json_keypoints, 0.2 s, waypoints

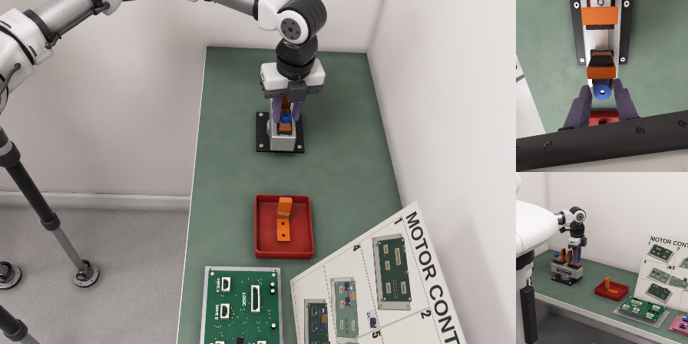R 779 105 124, -1 0 -100, 98 21 -1, 31. Base. Camera 682 -535 781, 5 60 -80, 100 0 6
{"arm": {"points": [779.5, 105.0, 244.1, 753.9, 99.9, 124.3, 803.3, 110.6, 124.0]}, "base": [0.0, 0.0, 0.000]}

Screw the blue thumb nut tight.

{"arm": {"points": [779.7, 105.2, 244.7, 764.8, 95.3, 124.8, 793.3, 114.9, 124.6]}, "base": [-0.1, -0.2, 0.000]}
